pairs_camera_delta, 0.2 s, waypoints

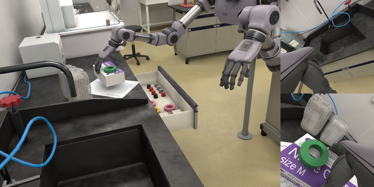R -188 -142 1532, 9 89 45, -89 28 -37, 96, tips 15 -13 122, 27 112 121, 5 111 124, -17 111 120, -40 102 103. L 333 -50 905, 9 89 44, 83 -31 46, 96, tips 15 12 123, 26 -105 124, 5 -106 125, -16 -106 122, -40 -102 103. Base. Camera 1437, -9 -89 -44

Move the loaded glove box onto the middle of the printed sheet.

R: position x=+0 y=+25 z=-15 rotation rx=-0.5 ry=-1.0 rz=-0.2 grip=-2 thumb thumb_x=-2 thumb_y=+27 thumb_z=+2 index index_x=+0 index_y=-27 index_z=+6 middle middle_x=+1 middle_y=-18 middle_z=+2 ring ring_x=+1 ring_y=-13 ring_z=+3 little little_x=-4 little_y=-1 little_z=+1 | L: position x=-1 y=+0 z=+0 rotation rx=+0.0 ry=+0.0 rz=+0.1 | base forward=+0 left=+0 turn_left=+0.0
